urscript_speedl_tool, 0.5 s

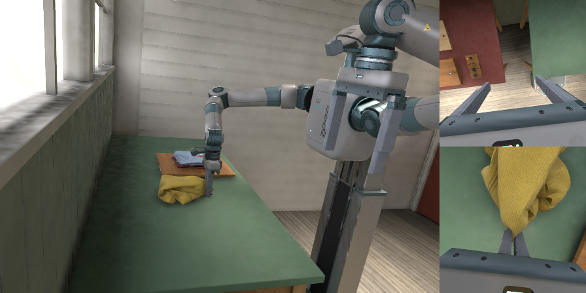R 17 578 1240, 0 100 0, -28 0 96, 6. L 281 150 577, 0 100 0, -28 0 96, 128. Base. Camera 590, 3 28 96, 99 -12 0

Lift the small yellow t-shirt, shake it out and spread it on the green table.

speedl(in_tool([0.012, -0.009, -0.087, 0.00, 0.00, 0.00]), a=5) # right
rq_move(245) # right
speedl(in_tool([0.001, 0.000, 0.000, 0.00, 0.00, 0.00]), a=5) # left
rq_move(0) # left
set_base([0.000, 0.000, 0.000])
